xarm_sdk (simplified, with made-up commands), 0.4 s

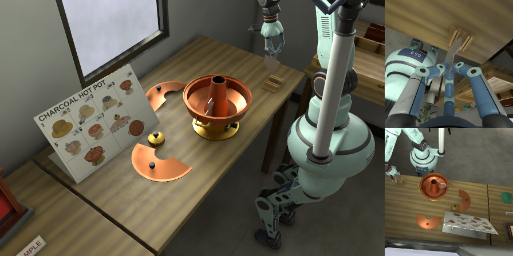R 292 -180 1040, -28 1 -96, -14 -99 3, 0, tips 0 -8 146, 5 5 145, -5 5 145. Base. Camera -180 1103 1888, 41 -57 -71, -81 -59 0
arm.set_servo_cartesian([292.1, -180.1, 1040.5, 178.4, 16.1, -8.5])
arm.set_gripper_position(0)
arm.move_thumb(0.0, -7.8, 145.6)
arm.move_index(5.1, 4.9, 144.9)
arm.move_middle(-5.0, 4.6, 145.1)
base.move(0.0, 0.0, 0.0)

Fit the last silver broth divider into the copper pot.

arm.set_servo_cartesian([312.2, -102.1, 1094.2, 179.4, 14.0, -27.6])
arm.set_gripper_position(256)
arm.move_thumb(0.0, 23.4, 121.4)
arm.move_index(-28.8, -16.1, 108.9)
arm.move_middle(27.1, -17.4, 110.2)
base.move(-0.1, 0.1, 0.0)
